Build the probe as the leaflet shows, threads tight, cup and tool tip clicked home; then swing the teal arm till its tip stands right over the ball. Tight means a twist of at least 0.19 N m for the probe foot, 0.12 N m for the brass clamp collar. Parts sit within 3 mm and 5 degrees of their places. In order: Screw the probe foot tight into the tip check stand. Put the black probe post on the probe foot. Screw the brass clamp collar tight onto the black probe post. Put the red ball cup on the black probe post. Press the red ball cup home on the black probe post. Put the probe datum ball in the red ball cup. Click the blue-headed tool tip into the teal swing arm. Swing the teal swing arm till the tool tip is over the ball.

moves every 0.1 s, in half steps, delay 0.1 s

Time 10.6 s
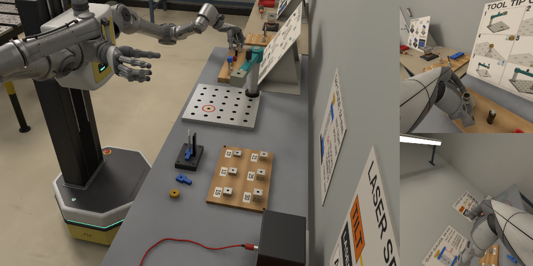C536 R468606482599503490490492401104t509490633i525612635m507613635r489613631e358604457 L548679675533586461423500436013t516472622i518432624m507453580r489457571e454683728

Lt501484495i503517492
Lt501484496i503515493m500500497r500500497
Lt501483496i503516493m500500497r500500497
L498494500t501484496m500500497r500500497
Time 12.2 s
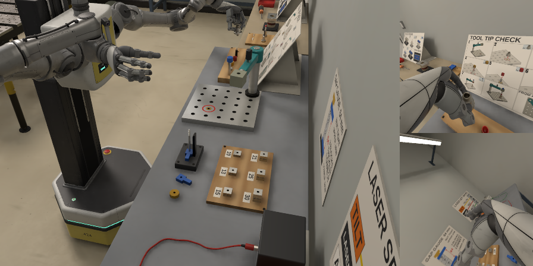C536 R468606482599503490490492401104t509490633i525612635m507613635r489613631e358604457 L545651663529586458418501443011t516471622i519434624m507451568r489453560e468663727

L474476408498518500500t501484495e536458476
L472484400498520500500t501484495e543478459
L470492396498520502500t501484495e548496445
L469498394500522500500t501484495e543488451
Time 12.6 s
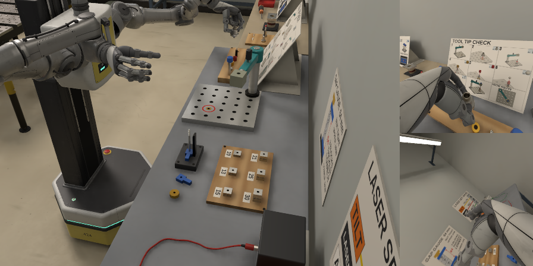C536 R468606482599503490490492401104t509490633i525612635m507613635r489613631e358604457 L539646641524586454411500455011t516471622i519434624m507451568r488453560e476654722

L469504394500522500500t501484495e539480454
L468508396498522500500t501484495e537492446
L471512394498524500500t501484495e538508434
L471514394498524500500t501484495e537512428
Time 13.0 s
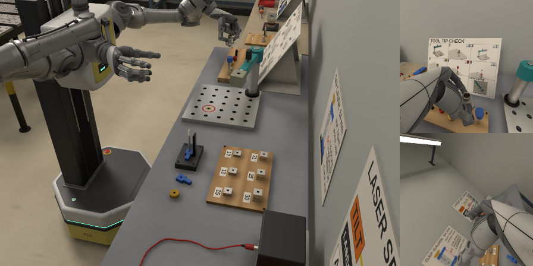C536 R468606482599503490490492401104t509490633i525612635m507613635r489613631e358604457 L532647618516586452405500469011t516471622i519434624m507451568r488453560e485651711

L470516396498522502500t501484495
L470516396498522500500t501484495
L470516396498522500500t501484495
L468516396498522500500t501484495
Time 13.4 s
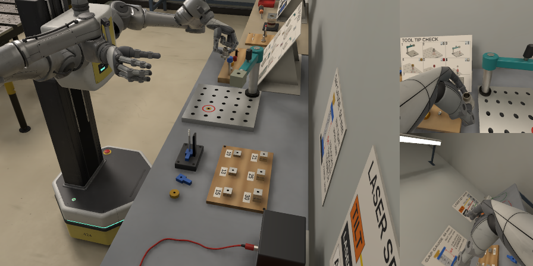C536 R468606482599503490490492401104t509490633i525612635m507613635r489613631e358604457 L526651594507586450401500486011t516471622i519434624m507451568r488453560e493654695

L470516398498522500500t501484495
L470518398498520500500t501484495
L470520398498518500500t501484495e511508423
L470526400498518500500t501484495e507508424
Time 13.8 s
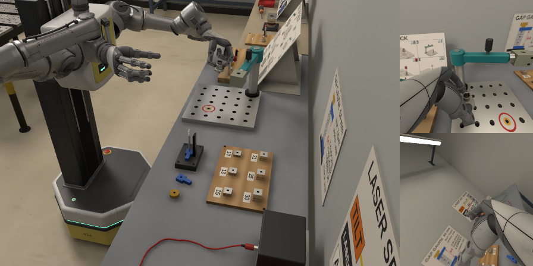C536 R468606481599503490490492401104t509490633i525612635m507613635r489613631e358604457 L520656571499586449400500501011t516471622i519434624m507451568r488453560e497657677

L472532404498516500500t501484495
L476544410498516500500t501484495
L481554427498512498500t501484495e488544443
L483560447498510500500t501484495e483552459
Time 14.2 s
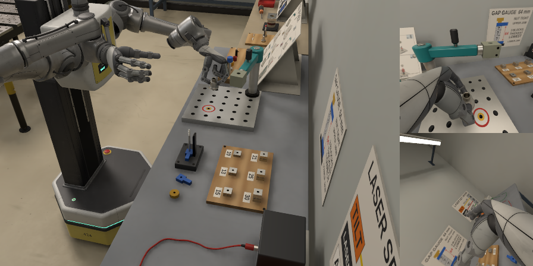C536 R468606481599503490490492401104t509490633i525612635m507613635r489613631e358604457 L514664551493586450401499513011t516471622i519434624m507451568r488453560e498660661

L490554471498506500500t501484495e485542483
L495542490498504500500t501484495
L498522500t502484495
Lt502484495
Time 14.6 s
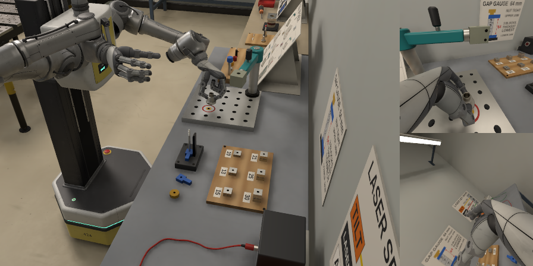C536 R468606482599503490490492401104t509490633i525612635m507613635r489613631e358604457 L512675544491586450402499518011t516471622i519434624m507451568r488453560e495668656

Lt502484495
Lt502484495
L500498504t502484495
Lt502484495
Lt502484495
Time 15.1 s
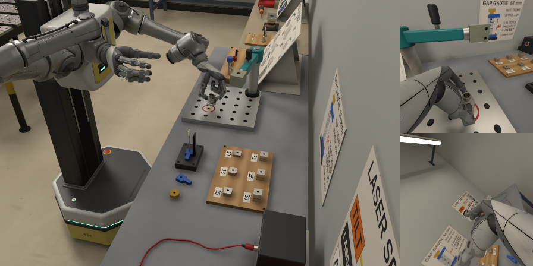C536 R468606481599503490490492401104t509490633i525612635m507613635r489613631e358604457 L512675544491586449402500518011t516471622i519434624m507451568r488453560e495669656

Lt502484495
Lt502484495
Lt502484495
Lt502484495
Lt502484495
Lt502484495
L498496504t502484495
Lt502484495i503515493
Lt502484495
L500498504t501484495
Lt501484495
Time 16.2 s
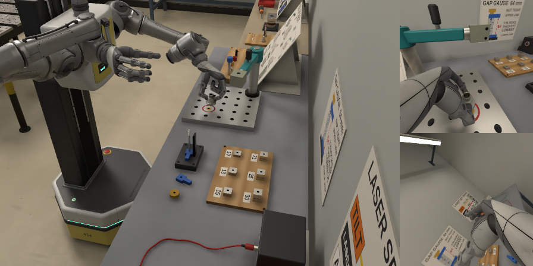C536 R468606481599503490490492401104t509490633i525612635m507613635r489613631e358604457 L512675545491586449402500517011t516470622i520434624m507451568r488453560e495669657

L498498502t502484495
L492500499t502484495
L490504499498500498500
L490504499
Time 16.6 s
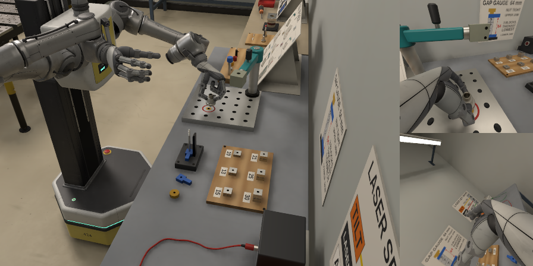C536 R468606481599503490490492401104t509490633i525612635m507613635r489613631e358604457 L512676544491586449402500517011t516470622i521434624m507451568r488453560e495669656

L490504499498500498500
L494506500
L496510502
L498510502
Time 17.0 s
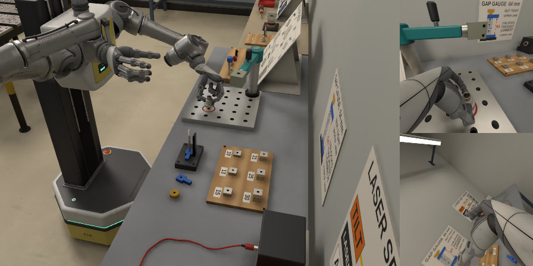C536 R468606481599503490490492401104t509490633i525612635m507613635r489613631e358604457 L511678544492585448402501517011t516470622i521434624m507451568r488453560e494671656

L498510502
L500512502
L500498502
hold
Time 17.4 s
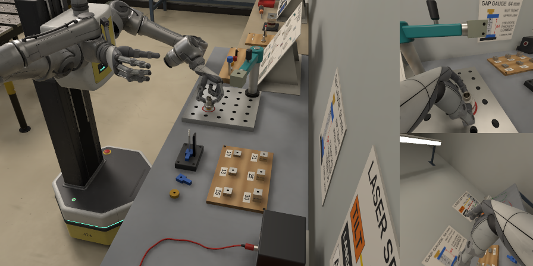C536 R468606482599503490490492401104t509490633i525612635m507613635r489613631e358604457 L510678544492585448402502517011t516470621i521434623m507451568r488453560e494672657

hold
hold
hold
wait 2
L498502502
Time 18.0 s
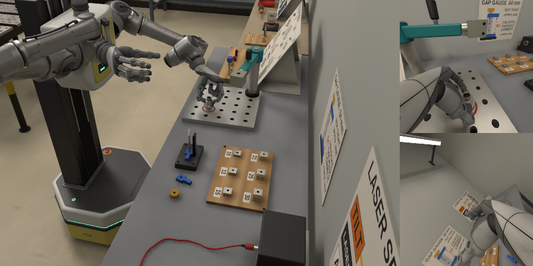C536 R468606482599503490490492401104t509490633i525612635m507613635r489613631e358604457 L510678544492585448402501517011t516470621i521434624m507451568r488453560e494672656

L498506504
L498510504
L498508502498502500500
L500504504498516500500
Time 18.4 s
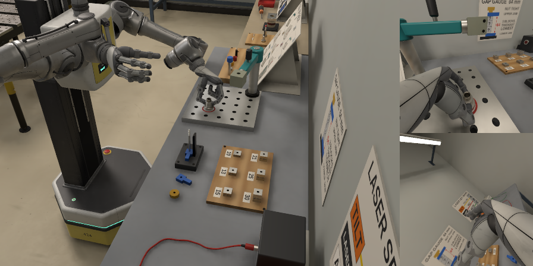C536 R468606481599503490490492401104t509490633i525612635m507613635r489613631e358604457 L510680544492585448402501518011t516470621i521434624m507451568r488453560e493673657

L502502504500530500500
L504502504500538500500
L502502504500540500500
L502502504500540500500t504484496
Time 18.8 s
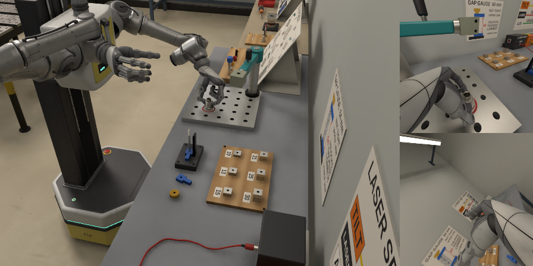C536 R468606481599503490490492401104t509490633i525612635m507613635r489613631e358604457 L510680544481585451408501539011t516470621i521434624m507451568r488453560e494671661

L504502504500540500500t504485496e509474523
L504502504498540500500t505485496i501516492
L504502504498538500500t505485496
L504502504500538500500t505485496
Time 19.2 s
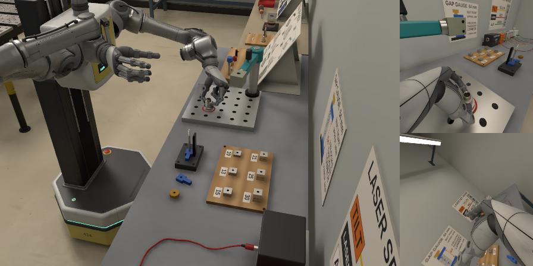C536 R468606481599503490490492401104t509490633i525612635m507613635r489613631e358604457 L510680544467585459423501564011t516470621i520434624m507451568r488453560e496666666

L504502504500536498500t505485496i501516492
L500498504500490500500t505485496
L500500506t505485496
Lt505484496
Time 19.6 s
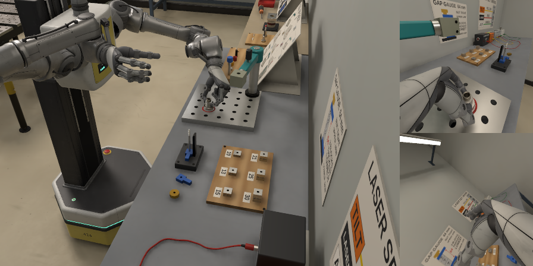C536 R468606481599503490490492401104t509490633i525612635m507613635r489613631e358604457 L510680544464585462428501569011t516470622i518434624m507451568r488453560e497662666

Lt505484495
Lt505484495
Lt505484495
L502504506t503490498i502510496
L499502508t501498499i501503499
L495502512500498498500t500501500i500499500
L487502513500494500500
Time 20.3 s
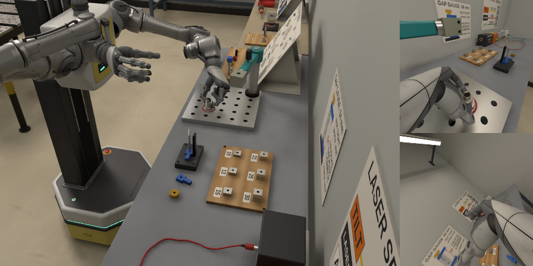C536 R468606481599503490490492401104t509490633i525612635m507613635r489613631e358604457 L510680544465585461427501568012t516470621i519432624m507451568r488453560e497663666

L477500509500488500500t500502500
L465500490500486500500t500502500i500503499
L468500472500486500500t499503500i500504498
L505500458500486500500t500502500i501506497
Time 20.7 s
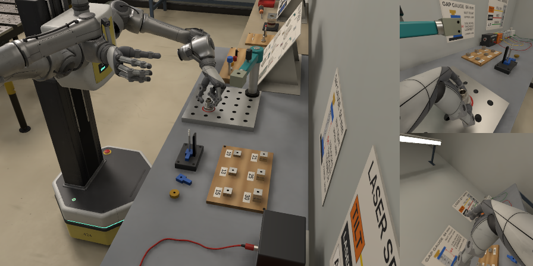C536 R468606482599503490490492401104t509490633i525612635m507613635r489613631e358604457 L506680543469585458421501561017t516472621i517426625m507451567r488453560e496666666

L533498458498488500500t500500501i500505498
L537500492500488500500t500498500i500501500m500500502
L536500536500486498500t501496500i500499501
L542500563500484498500t501494499
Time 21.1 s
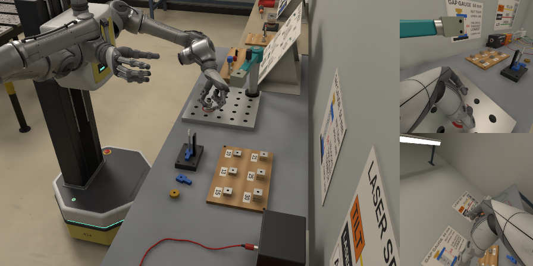C536 R467606481599503490490493401104t509490633i525612635m507613635r489613631e357604457 L511680538472585455416501554020t515477623i518431623m507451568r488453560e496667659

L540502571500484500500t502490498
L494504558500488500500t503484497
L448500531500488500500i499498500m500501502r500501502
L443496488500486500500t500501500i499497499m500501506r501503506
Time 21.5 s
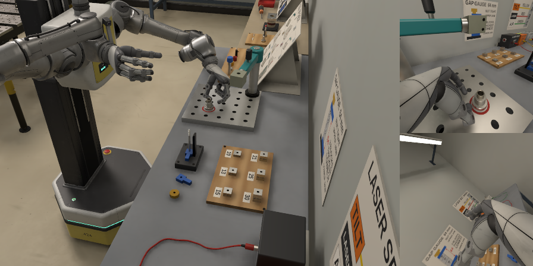C536 R469606482599503490490492401104t509490633i525612635m507613635r489613631e358603457 L514681551478585452410502544012t517469621i518430624m507451568r488453560e494669669

L461496455502486500500i500497500m500500506r501503507
L471498444502488500500t499503501m500500507r500502507
L481500445500488500500m500501506
L521498457500488500500i501505499m500501504r500500502e503490452
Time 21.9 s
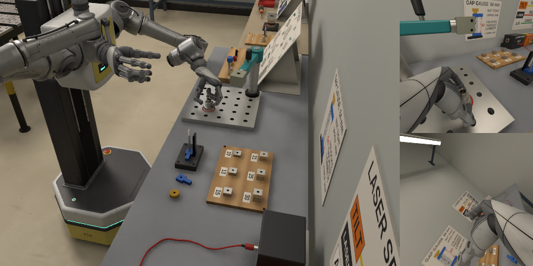C536 R468606481599503490490492401104t509490633i525612635m507613635r489613631e358604457 L507680543482585451406501535017t516471622i517422625m507452575r489456568e493673660

L542496467500490500500i500502499m500499505e506482466
L536498496502488498500m500498507e504488494
L524502538504486498500i500499500
L522500567502486500500t501493499m500500501
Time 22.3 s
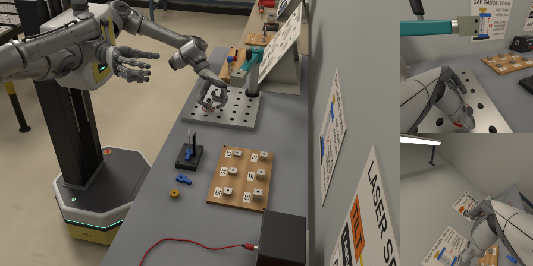C536 R467606480599503490490493401104t509490633i525612635m507613635r489613631e357604457 L513680539488585448403501525021t515478623i518428623m506453579r489456570e494671655

L516502575500486500500t502490498
L479504555500486500500t503484497m500500499
L443500515500486500500t502491498
L452498473502486498500t500500501m500500501r500500501
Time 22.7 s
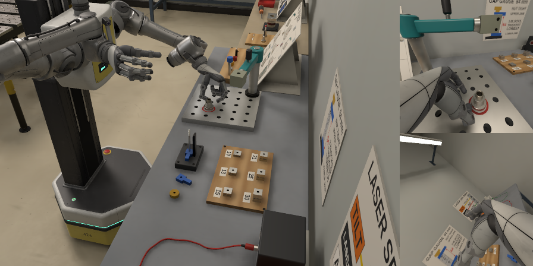C536 R469605483599503490490492401104t509490633i525612635m507613635r489613631e358603457 L511681551493585447401501514013t517469621i518426623m506453579r489456570e492675663

L475498446502488500500t499504501e500492432
L490498439502488500500r500500501e501486426
L499498446500486500500i501505499r500500501e496490432
L532496466498486500500i500505499e499490460
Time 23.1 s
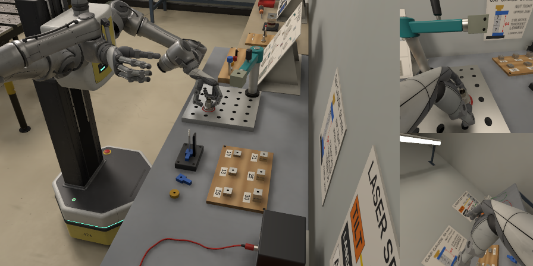C536 R468606482599503490490492401104t509490633i525612635m507613635r489613631e358604457 L508681542500585448400501503016t516471622i518425624m507453577r489456571e492675651

L551496479500490500500e503484480
L536496506504488500500i500500501m501497507e506490502
L512502539506486500500t502490498m501499504e503502520
L502500568502486498500t502489498i500499500m500500501e500512538
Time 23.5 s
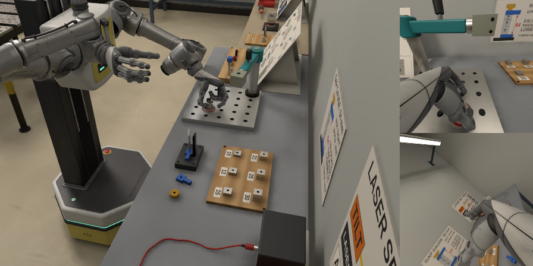C536 R467606480599503490490493401104t509490633i525612635m507613635r489613631e357604457 L514680540504585447400501494023t515479623i518427624m507453580r489456571e492674647

L495502576502486498500t503487498e498514540
L467502546502488500500t504481497e494514508
L444502499502492500500t502489498e492510469
L462500462t500501500
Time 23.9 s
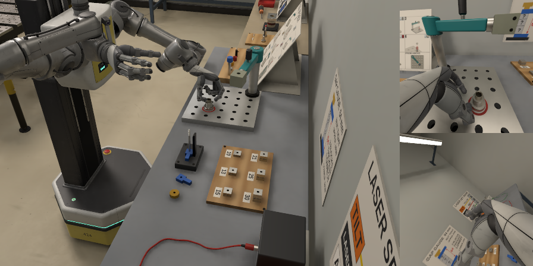C536 R469605483599503490490492401104t509490633i525612635m507613635r489613631e358603457 L509681551509585447401501484011t517467622i518427624m507453581r489456571e491677652

L493498445t499505501
L506498442
L511498449i501505499
L536496470i501505499e507482488
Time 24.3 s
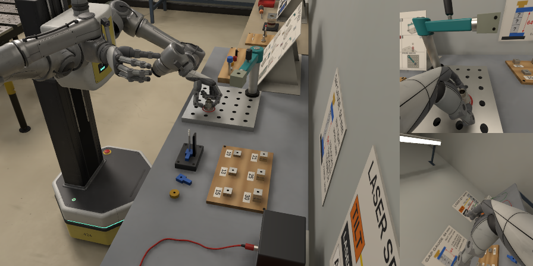C536 R468605482599503490490492401104t509490633i525612635m507613635r489613631e358604457 L508681542511585449402501481016t516471622i517424624m507453577r489456571e490676642

L555496486
L540496509m501498506
L510504535t502491498i500499501
L496500566t501492499i499499501m500499501
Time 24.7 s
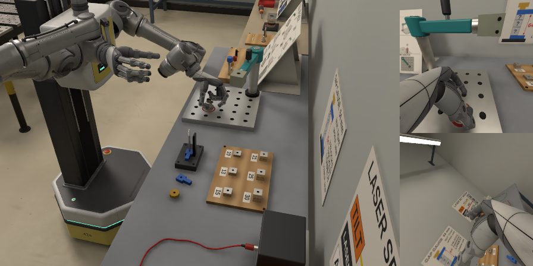C536 R468606480599503490490493401104t509490633i525612635m507613635r489613631e358604457 L515680540510584447401501483020t515477623i518428623m507454580r489456571e491674643

L490502574t501492498e503510554
L467504550t503487498e498510526
L448502503t502489498e493508484
L464500462t500499500e495500458
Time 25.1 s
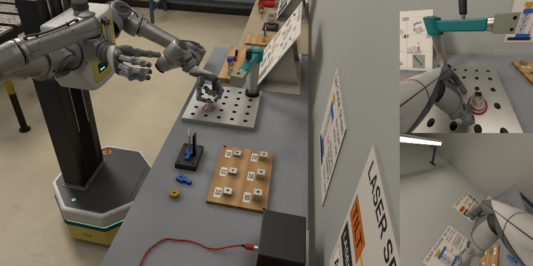C536 R468605483599503490490492401104t509490633i525612635m507613635r489613631e358603457 L509681551510585448402501483013t516469622i517427624m507453580r489456571e491677651

L494498443t499503501e499488454
L506498442t499504501
L511500451i501505499
L536498470
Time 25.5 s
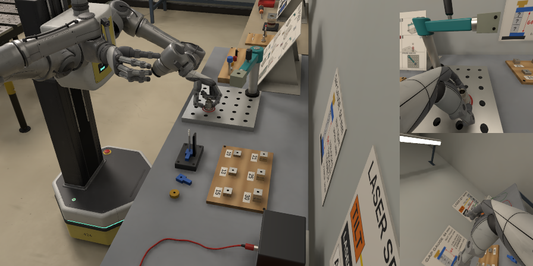C536 R468605482599503490490492401104t509490633i525612635m507613635r489613631e358604457 L508681542511585449402502481016t516471622i517424624m507453577r489456571e490675642

L555496486i500503500
L540494509i499500500
L510502537t502491498i500499500m500499505e510496539
L496500568t502491498e507504555
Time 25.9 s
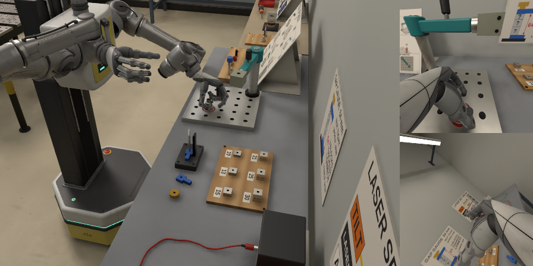C536 R468606480599503490490493401104t509490633i525612635m507613635r489613631e358603457 L515681540510584447401501484021t515477624i518428624m507453580r489456571e491675643

L489500578t502491497m500500501
L467500552t503483496m500500499
L450502503t503486497m500500499
L466502462t500499500
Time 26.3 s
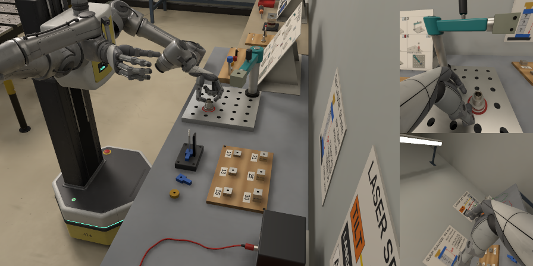C536 R468605483599503490490492401104t509490633i525612635m507613635r489613631e358603457 L509681551510585448402501483013t517469621i518427624m507453580r489456571e491677651

L497498454t499504501e502486462
L521498477e507484488
L524498498
L516498507i500503500
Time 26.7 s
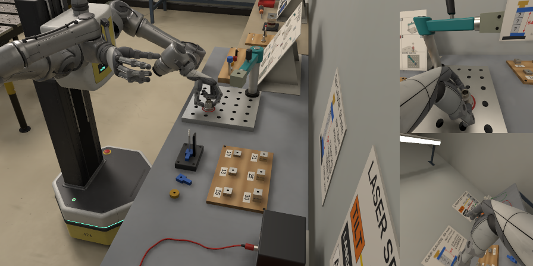C536 R468606481599503490490493401104t509490633i525612635m507613635r489613631e358604457 L510681543510585449402501483015t516471622i518426624m506453580r489456571e490676645

Li500501500
Lt500498500
hold
hold
L494500502
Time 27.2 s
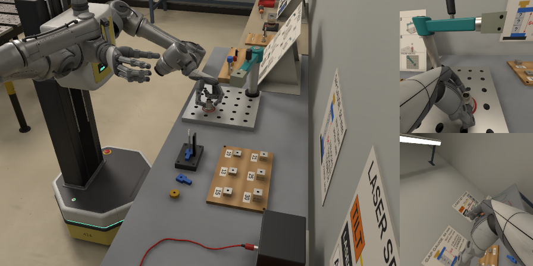C536 R468606481599503490490492401104t509490633i525612635m507613635r489613631e358604457 L511681544510585449401501483017t516473622i518427624m507453580r489456571e491675645

L488500499t501497500
L482500497
L483500491
L488500473
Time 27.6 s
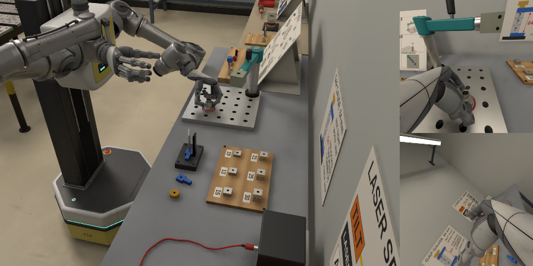C536 R468606482599503490490492401104t509490633i525612635m507613635r489613631e358604457 L509681543510585449401501483014t516470622i518426624m507453580r489456571e490676644

L499500460t500501500
L526500468e505484484
L553498479t500501500i500502500
L544496503m501500505
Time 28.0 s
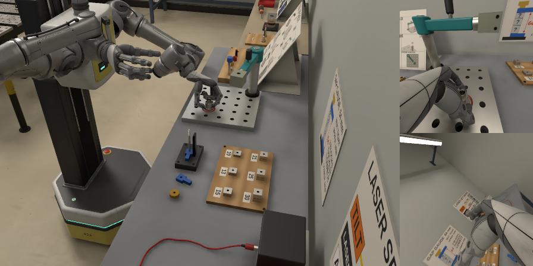C536 R468605484599503490491492401104t509490633i525612635m507613635r489613631e358604457 L510682541511584448402501482014t516472622i518428623m506454575r489456571e490676642

L516500529i500499500
L496502562t502491498m500499502
L493502578t502490498e503510554
L481500557t503484497e502506536
